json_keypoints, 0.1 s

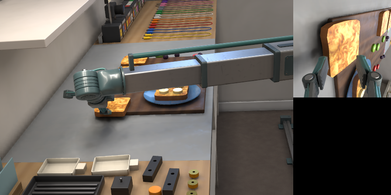R 857 108 918, 1 -80 -60, 1 -60 80, 45. Base. Camera 446 1508 1538, 18 -90 -39, -98 -15 -10
{"arm": {"points": [856.0, 203.7, 990.2, 857.0, 127.1, 892.2, 857.5, 88.1, 944.4]}, "base": [0.0, 0.0, 0.000]}

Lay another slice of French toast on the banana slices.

{"arm": {"points": [856.1, 223.3, 955.8, 857.3, 128.7, 875.2, 857.7, 100.9, 934.2]}, "base": [0.0, -0.2, 0.000]}
